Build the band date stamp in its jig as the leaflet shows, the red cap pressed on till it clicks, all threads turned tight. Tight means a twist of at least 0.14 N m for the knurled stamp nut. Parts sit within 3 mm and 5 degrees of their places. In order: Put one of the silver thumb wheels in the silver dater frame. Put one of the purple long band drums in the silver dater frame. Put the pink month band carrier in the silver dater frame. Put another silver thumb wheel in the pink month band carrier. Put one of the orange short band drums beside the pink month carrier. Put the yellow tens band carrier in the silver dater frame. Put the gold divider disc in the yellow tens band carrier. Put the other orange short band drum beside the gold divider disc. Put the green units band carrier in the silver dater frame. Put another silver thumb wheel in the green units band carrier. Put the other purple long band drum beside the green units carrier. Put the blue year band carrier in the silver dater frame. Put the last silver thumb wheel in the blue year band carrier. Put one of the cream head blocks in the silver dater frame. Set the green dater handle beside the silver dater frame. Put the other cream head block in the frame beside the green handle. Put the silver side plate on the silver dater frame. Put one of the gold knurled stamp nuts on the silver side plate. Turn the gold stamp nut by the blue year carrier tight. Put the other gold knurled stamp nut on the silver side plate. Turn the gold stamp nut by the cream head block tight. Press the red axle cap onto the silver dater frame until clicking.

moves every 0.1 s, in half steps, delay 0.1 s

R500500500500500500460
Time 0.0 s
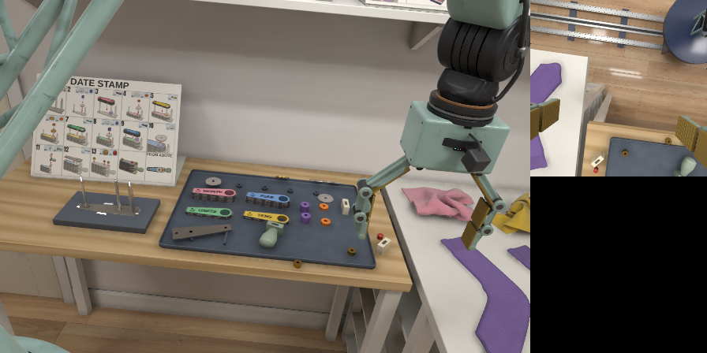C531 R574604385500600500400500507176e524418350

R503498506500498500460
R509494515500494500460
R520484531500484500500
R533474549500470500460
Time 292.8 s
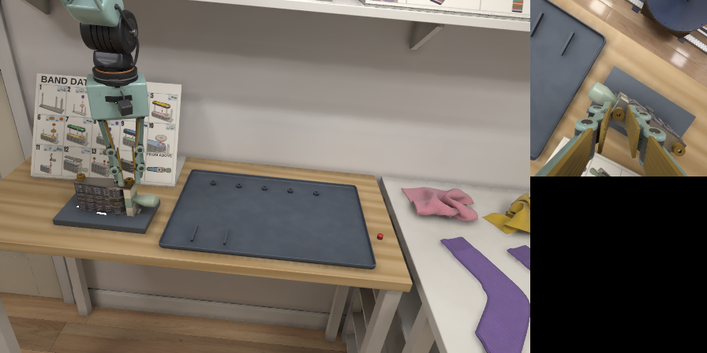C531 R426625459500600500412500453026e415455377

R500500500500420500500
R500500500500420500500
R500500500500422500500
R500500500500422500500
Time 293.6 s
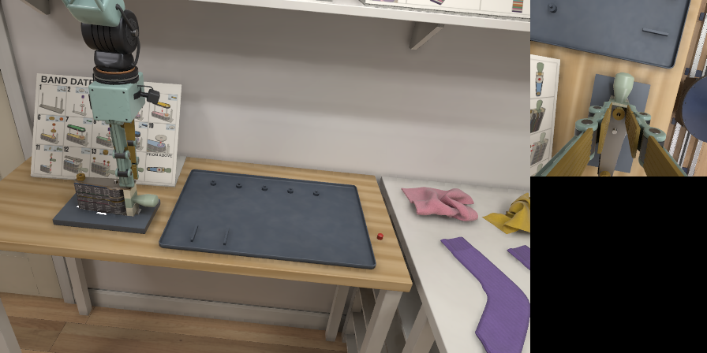C531 R426625459500600500514500401026e415455377

R500500500500420500500
R500500500500420500500
R500500500500422500500
R500500500500422500500
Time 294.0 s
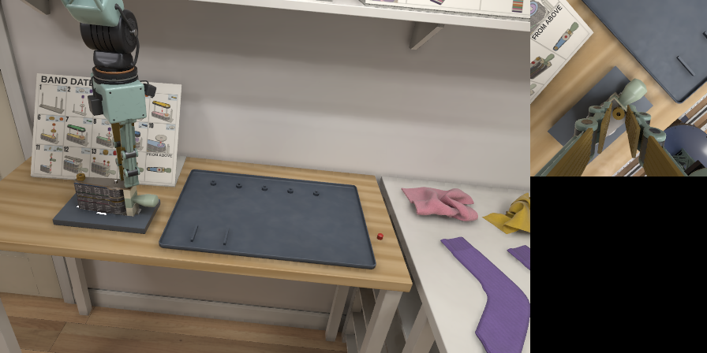C531 R426625459500600500568500427026e415455377

R500500500500426500500
R500500500500454500500
hold
hold
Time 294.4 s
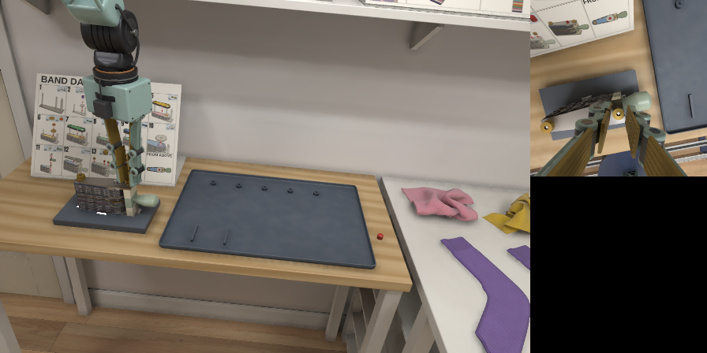C531 R426625459500600500592500461026e415455377

hold
R500500500500502500488
hold
hold
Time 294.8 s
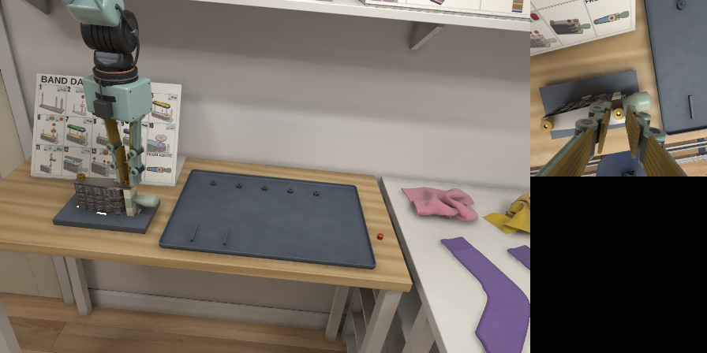C531 R426625459500600500592500461026e415455377

R500500500500506500500
R500500500500534500500
R500500500500562500500
R500500500500576500500
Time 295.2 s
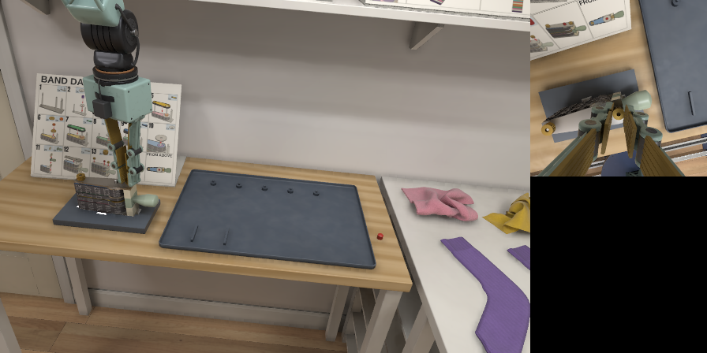C531 R426625459500600500584500446019e415455377

R500500500500580500500
R500500500500580500500
R500500500500578500500
R500500500500578500500
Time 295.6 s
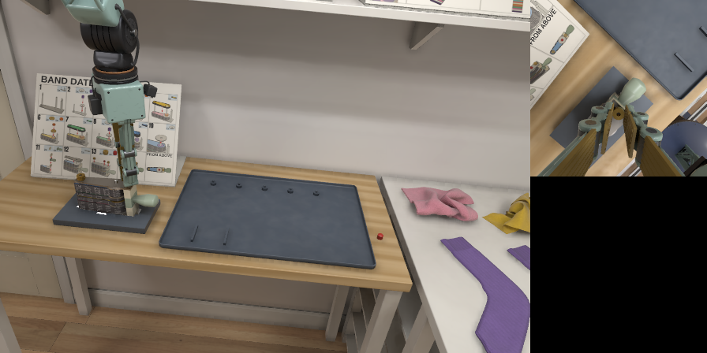C531 R426625459500600500538500408019e415455377

R500500500500580500500
R500500500500580500500
R500500500500578500500
R500500500500580500500
